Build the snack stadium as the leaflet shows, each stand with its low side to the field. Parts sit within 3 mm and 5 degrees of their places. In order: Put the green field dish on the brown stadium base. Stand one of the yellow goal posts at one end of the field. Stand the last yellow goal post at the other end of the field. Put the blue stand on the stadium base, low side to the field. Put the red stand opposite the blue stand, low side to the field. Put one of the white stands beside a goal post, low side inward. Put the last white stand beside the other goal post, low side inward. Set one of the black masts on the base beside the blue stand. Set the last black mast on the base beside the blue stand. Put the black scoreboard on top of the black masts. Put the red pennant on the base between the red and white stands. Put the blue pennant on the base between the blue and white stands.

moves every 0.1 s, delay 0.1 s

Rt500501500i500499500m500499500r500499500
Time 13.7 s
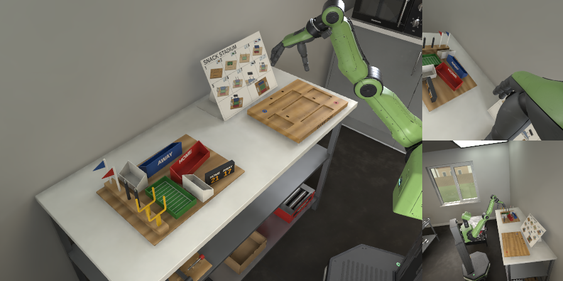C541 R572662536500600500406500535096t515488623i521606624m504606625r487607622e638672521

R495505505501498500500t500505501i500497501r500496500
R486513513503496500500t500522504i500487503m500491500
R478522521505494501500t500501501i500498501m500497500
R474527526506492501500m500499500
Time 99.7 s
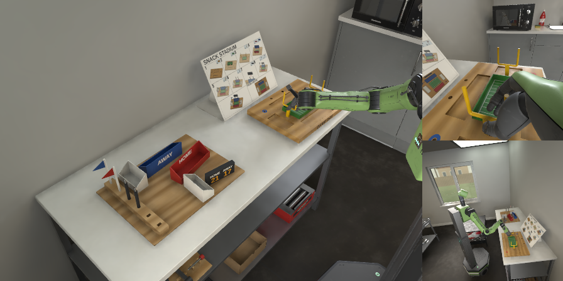C541 R594744589460582542570497571019t515530625i521564626m504564625r488564622e668709549

R514486485504500501500
R513486487504498499500
R513485488504496496500
R510486493504494492500
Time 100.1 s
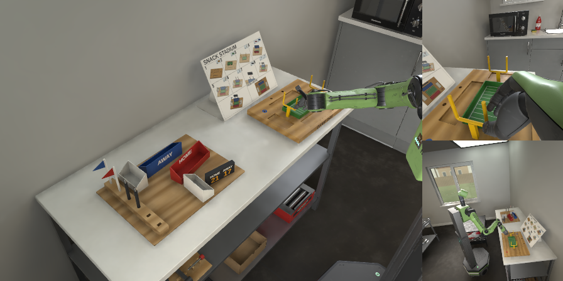C541 R600738583459578547570494571019t515530625i521564626m504564625r488564622e674705551

R505487500504491489500t500501500i500499500m500499500r500499500
R501489503504489488500
R500490503504489487500
R500489503504489487500
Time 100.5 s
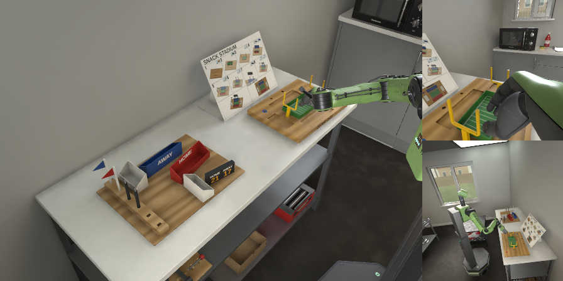C541 R603732582465581547559480578017t515531625i521563626m504563625r488564622e677699555

R501489502504490487500
R501490501504490486500
R500490501504489486500
R500489501504489486500
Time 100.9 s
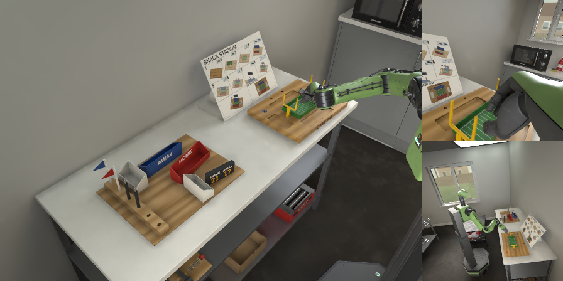C541 R604728583474584547541466585017t515531625i521563626m504563625r488563622e677693558

R501489501504490486500
R501489500505490485500
R500490500505490485500
R499490499504490485500
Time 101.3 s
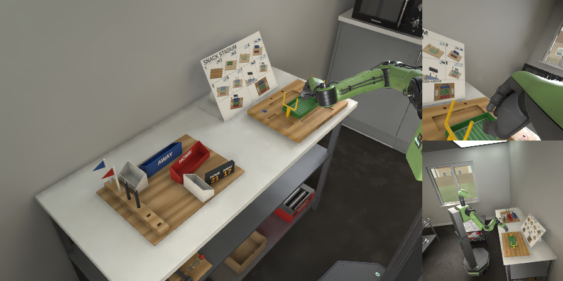C541 R605724583485586549518453587017t515531625i521563626m504563625r488563622e677686562

R499490499505490485500
R500490499505490485500
R500491498505491486500
R500492498504491487500
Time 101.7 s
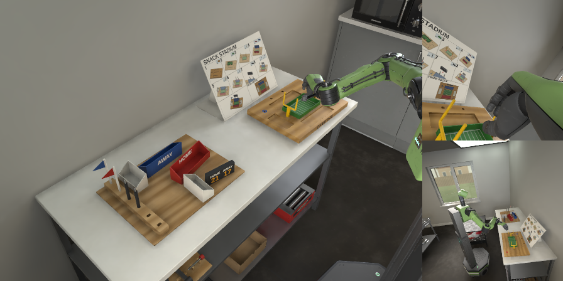C541 R605719583496584554494446584017t515531625i521563626m504563625r488563622e676679564

R499493498504492488500
R499495499503495492500
hold
hold
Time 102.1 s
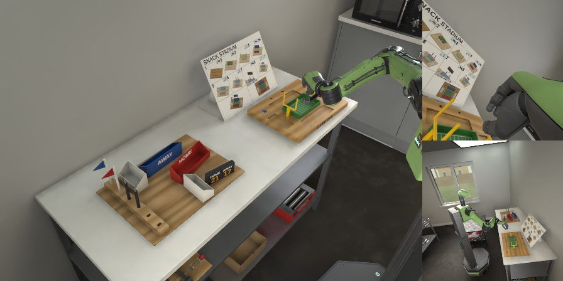C541 R605716583503581559476443579017t515531625i521563626m504563625r488563622e675674566

hold
B505500493
B516500480
B530499462
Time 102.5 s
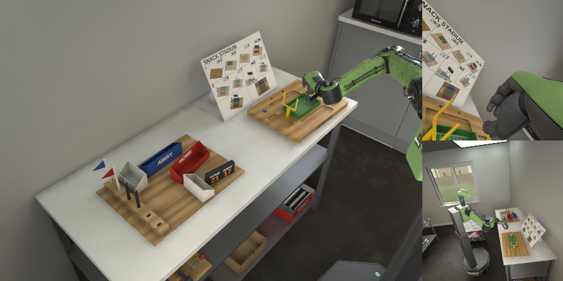C541 R605716583504581559476443579017t515531625i521563626m504563625r488563622e675674566

B542498447
R497502501 B551497437
B556497432
R501500501 B557496430
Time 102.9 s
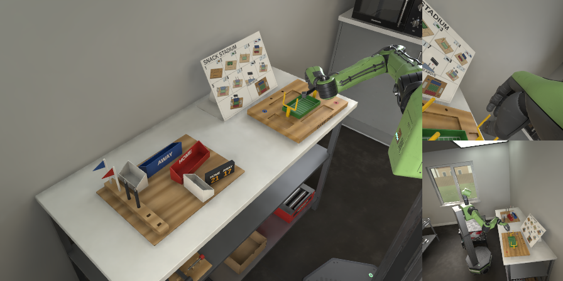C541 R610716595512581558488443582017t515531625i521563626m504563625r488563622e677674568

R501500500 B555496432
B549497440
B540498452
B528499465
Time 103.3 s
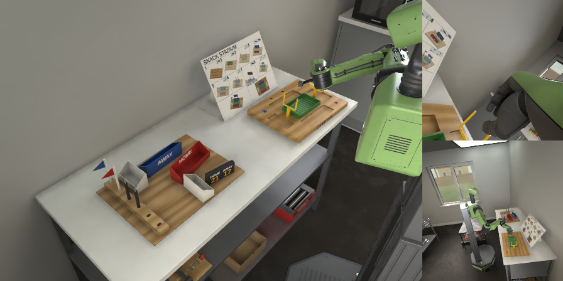C541 R620717611523581554504443582017t515531625i521563626m504563625r488563622e680674570

B515499482
R502498498 B504499497
R501498498 B499499508
B499499515
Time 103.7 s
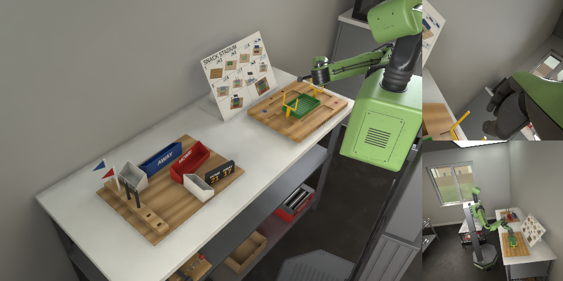C541 R623717615527581553510443582017t515531625i521563626m504563625r488563622e680674571

B500499523
R498500501 B500499530
B500499538
R499499499 B500499544
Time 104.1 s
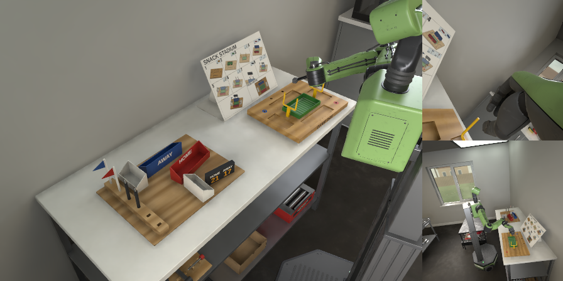C541 R613716614523581554504443582017t515531625i521563626m504563625r488563622e673674574

B500499550
B500499556
B500499562
R499500500500500500500 B500499567
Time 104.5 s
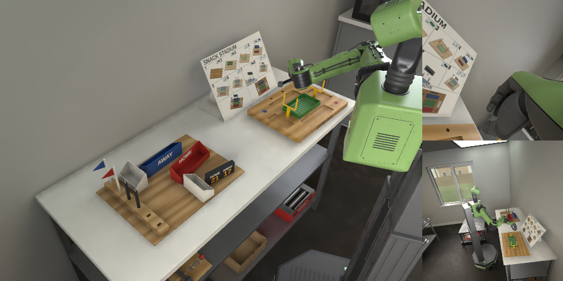C541 R590716609515581557493444582017t515531625i521563626m504563625r488563622e655674578

B501499571
B501499576
B500499579
R499500499 B500499582
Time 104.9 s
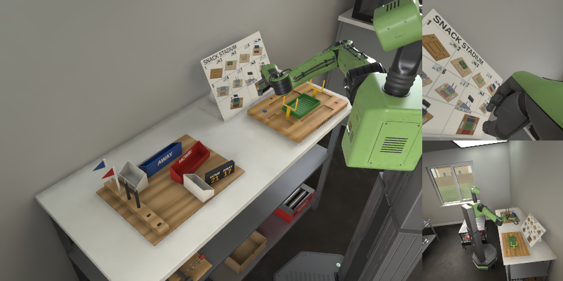C541 R559716596503581559476444579017t515531625i521563626m504563625r488563622e629674579

B501499583
B501499585
B501499586
B501499587
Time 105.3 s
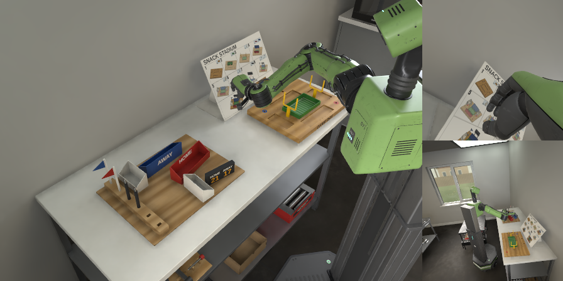C541 R526716572489581558457444571017t515531625i521563626m504563625r488563622e599675573

B501499586
B500499585
B500499582
B501499580
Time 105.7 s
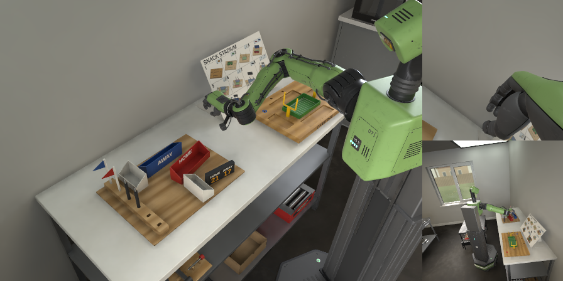C541 R499716541474581553441444558017t515531625i521563626m504563625r488563622e569675560

B502499576
B501499573
B501499569
B501499563
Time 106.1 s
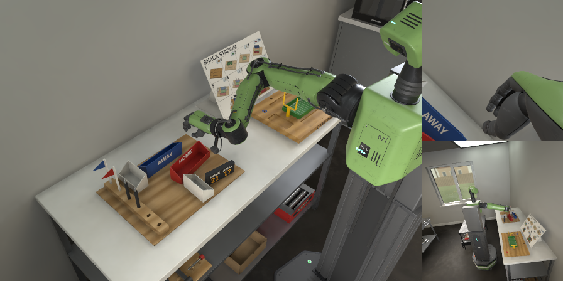C541 R483716507463581546429444543017t515531625i521563626m504563625r488563622e547675542

B501499558
B501499552
R500500500 B501499545
B501499539
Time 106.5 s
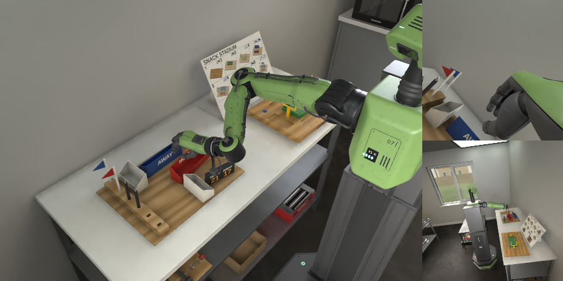C541 R476716480456581538423444530017t515531625i521563626m504563625r488563622e533675525

R501500501 B501499532
B501499524
B500499517
B500499509
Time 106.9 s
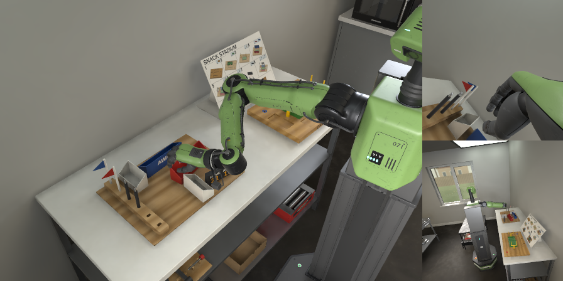C541 R474716464452581534420444522017t515531625i521563626m504563625r488563622e526674514

R500500501
hold
hold
hold
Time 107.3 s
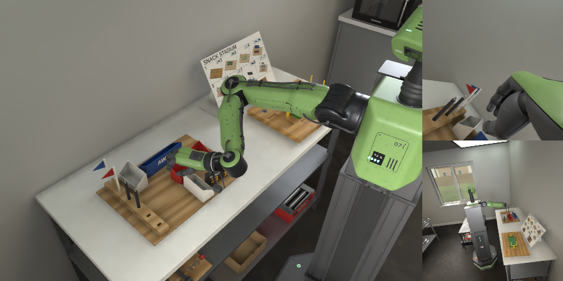C541 R474716462451581533420443521017t515531625i521563626m504563625r488563622e525674512

R489500508503504500500 B500500500
R476501517505508499500
R468502525507512497500
R466502530508513496500
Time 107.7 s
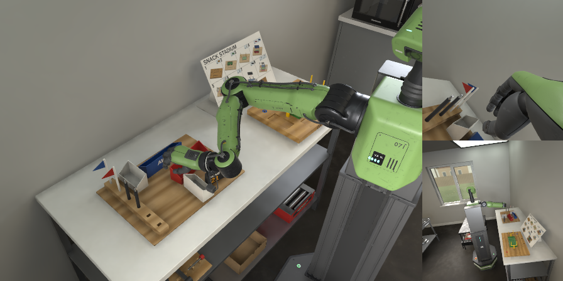C541 R469716465454580539421443523017t515531625i521563626m504563625r488563622e525676512

R467503534508514495500
R471504536507514494500
R475506536506514492500
R479507535505513491500
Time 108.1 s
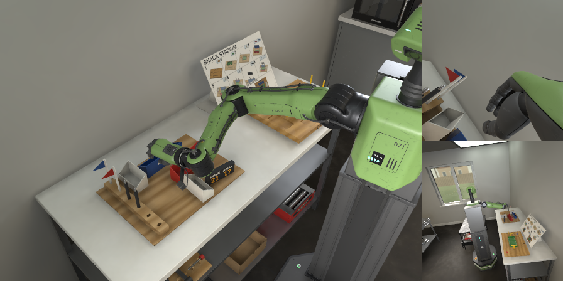C541 R456718479470578556422446533017t515531625i521563626m504563625r488563622e526682509

R484509534505512490500
R488512534504512489500
R492514532503511488500
R496516530502510487500
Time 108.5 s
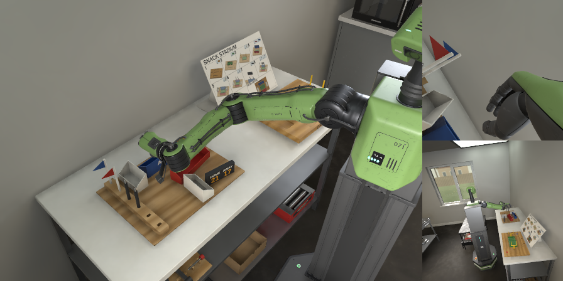C541 R449722494493576564422456544017t515531625i521563626m504563625r488563622e525687505

R499517527501509486500
R502518525500509485500
R505519522499508485500
R507520519498507486500
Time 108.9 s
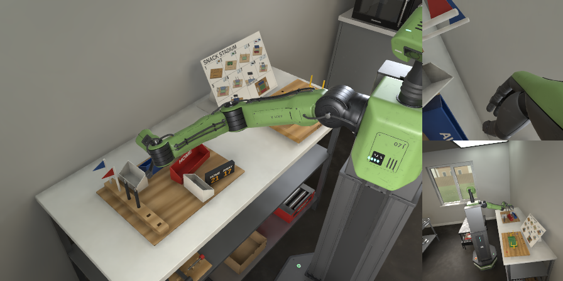C541 R449729506519574564421472555017t515531625i521563626m504563625r488563622e524691499

R509520516498506486500
R511520513497506485500
R511518510497504487500
R509514506498503490500
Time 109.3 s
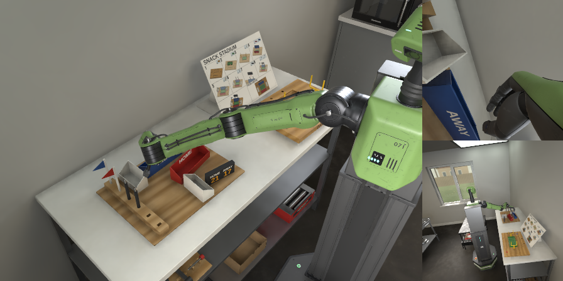C541 R454738514541569559423491564017t515531625i521563626m504563625r488563622e523694493

R505507503
R502502501499501498500
hold
R500500499500500500500
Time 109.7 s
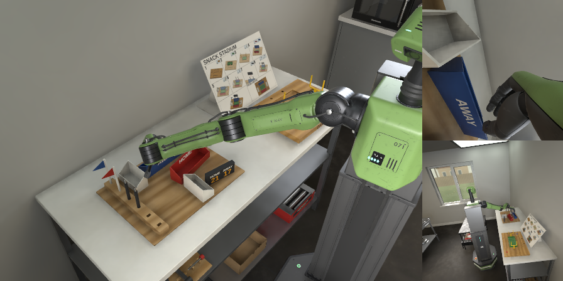C541 R457742515549566556425500566017t515531625i521563626m504563625r488563622e522695490

R500501499
R500505500500500501500
R500510501499500501500
R500514501499500502500
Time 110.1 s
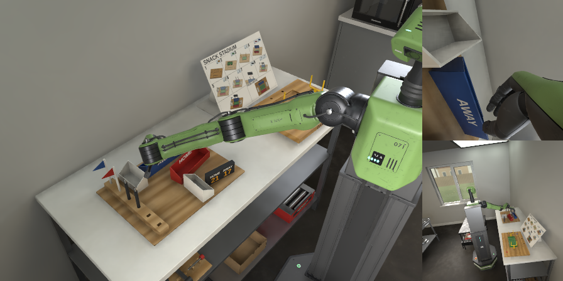C541 R457743515549567556425500566017t515531625i521563626m504563625r488563622e522695490

R500514501499500502500
R500514500499499501500
R500512499498499501500
R500508500499500501500
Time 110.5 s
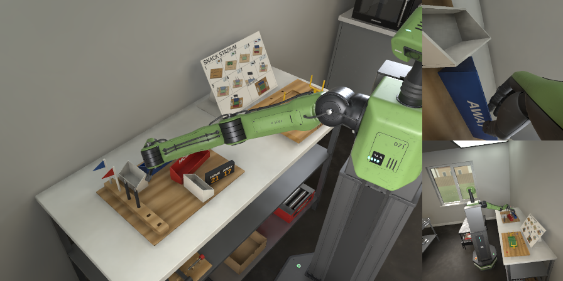C541 R457749516547569555425500566017t515531625i521563626m504563625r488563622e523697489

R500502500
hold
hold
Rt500505500i500495500m500495500r500496500
Rt500506500i500494500r500495500
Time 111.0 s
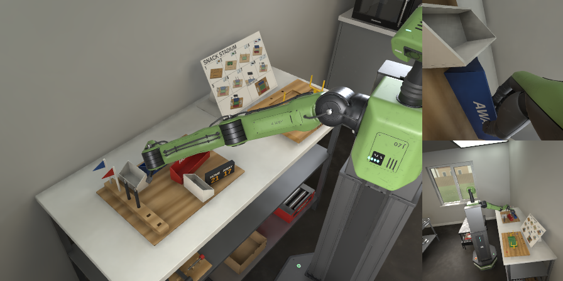C541 R457751515547570554425500566017t515531625i521563626m504563625r488563622e523697489

Ri500493500m500494500r500495500
Rt500505500i500493500m500494500r500495500
Rt500505500i500493500m500494500r500495500
Rt500505500m500495500r500495500
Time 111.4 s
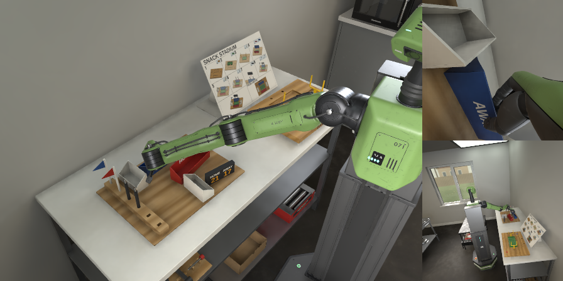C541 R457751515547570554424500566003t515537625i521555626m504556626r488557622e523697489

R501499500t500508497i500494497m500498498r500491500
R500494500t502524489i499485493m500494496r500493500
R500487500501501499500t505537478i498478488m501489493
R498479501502500499500t506540476i496475487m501487493
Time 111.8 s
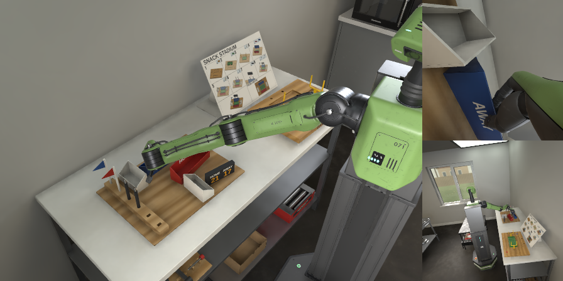C541 R457750516547570554425499566000t516540624i522552626m504554625r487549622e523697489

R495472502504498500500t506538477m501485492
R489463505505495502500t506536478i497474486
R482457508506492504500m498484491
R479454508507489505500
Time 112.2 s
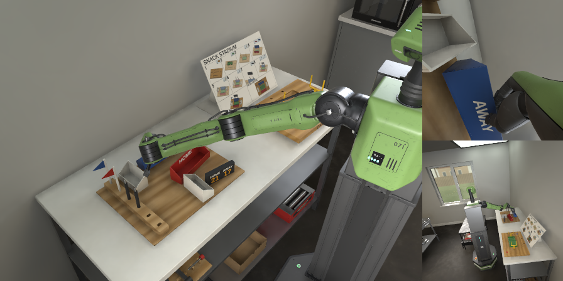C541 R454739517545567559423496563000t515542623i522552626m510555626r488547622e522693492

R480453505508488504500
R481452501508487504500
R481451498509486504500
R481454494509485504500
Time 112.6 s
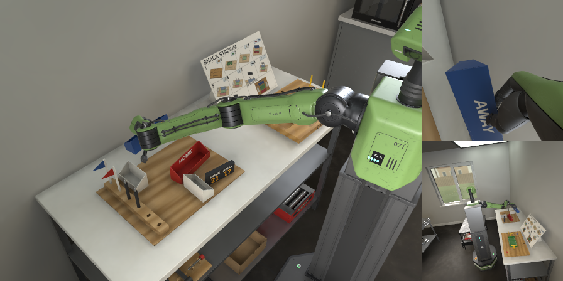C541 R444719519529562572414485548000t514542623i521553626m501555626r488546621e521685499

R481460489508484503500
R482470484506484503500
R482479480505483503500
R482489476503482503500
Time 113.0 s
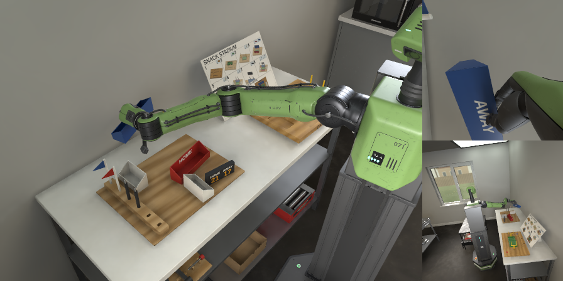C541 R435702516508554584406476525000t514542623i521553626m501555626r488546621e520677503

R483496474502481502500
R485501472501482502500t508536478m504483490r499502501
R486503470500482502500
R488504468500481502500
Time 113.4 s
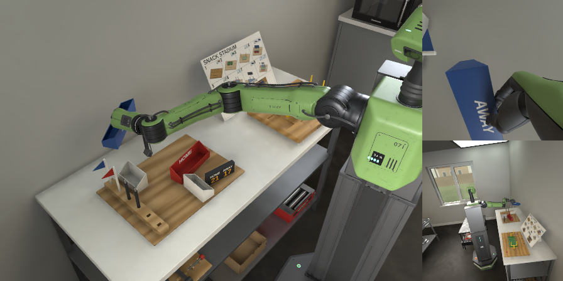C541 R427699505484551584404473499000t514542623i521553626m502555626r488546621e521675505

R490505467500481501500
R492506466499481501500
R494507465499482500500
R497507464499482500500
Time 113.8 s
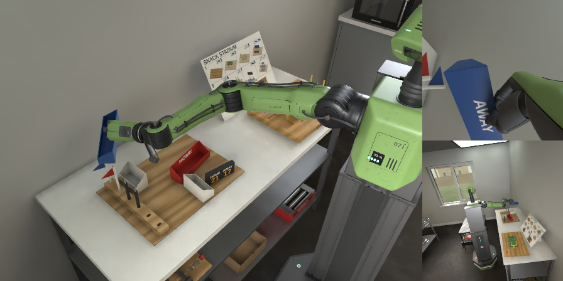C541 R422702491461551577408471473000t515542623i521553626m506555626r487548622e521674506

R499508463499481500500
R501509463499481499500t507535479m499483490r501499500
R503511464499482498500
R506514465500482498500
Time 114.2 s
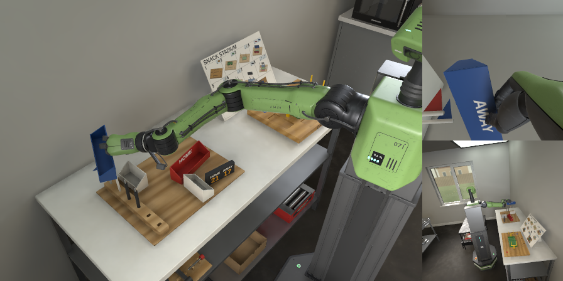C541 R420705475442552563419471449000t515542623i521553626m506555626r487547622e522675507

R508516466501481498500
R509517467502481498500
R510519468502482498500
R512519469503482498500
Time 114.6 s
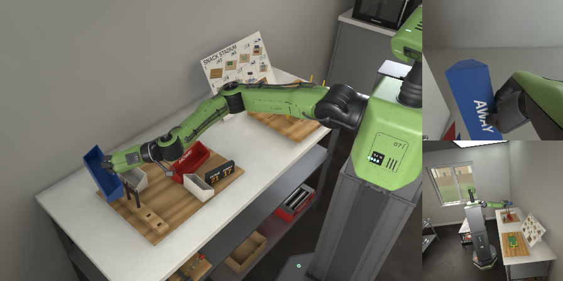C541 R423712460429554546435475429000t515542623i521553626m504555626r488546622e523678508

R515520470503482498500
R521521472503482498500
R526522474502482497500
R532522477502483495500
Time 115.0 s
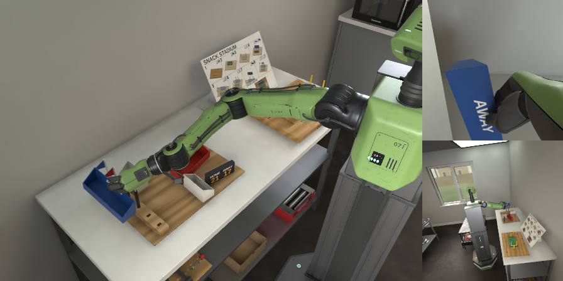C541 R429721446421554529455480413000t515542623i521553626m504555626r488546622e525683508

R537523481502484493500
R537523486502487492500
R531519490501490493500
R519511495500495495500
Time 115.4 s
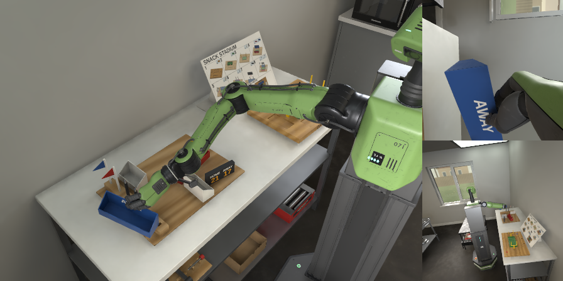C541 R443731438421560512475486404000t515542623i521553626m504555626r488546622e526679512

hold
hold
hold
R500497500t508535480i497473485m501482489
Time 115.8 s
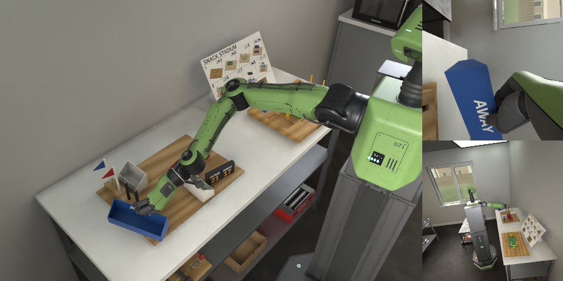C541 R448734436424564509478487403000t515542623i521553626m504555626r488546622e526677513

R501492500e500492500
R501484499e500486500
R501477499e499477500
R501472500e496469499
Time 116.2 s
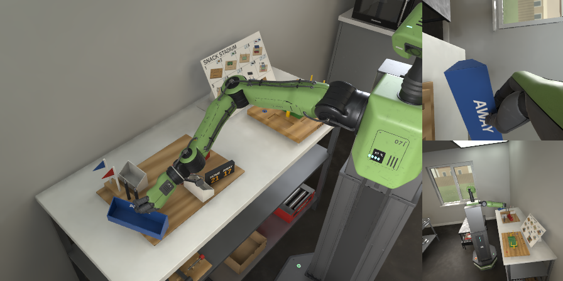C541 R448731436424564509478487403000t516542623i522553626m505555626r488546622e526673512

R500473500e497470499
R501476501e499475500
R501477501e500478500
R501476500e499476500
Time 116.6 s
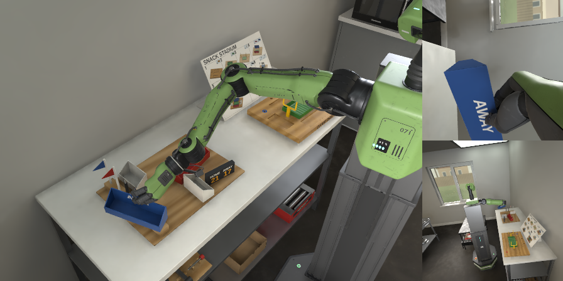C541 R448720436424564509478488403000t516542623i522553626m505555626r488546622e525661512

R501476500e500476500
R501476500e500477500
R501479500e502482500
R500486500e504491501
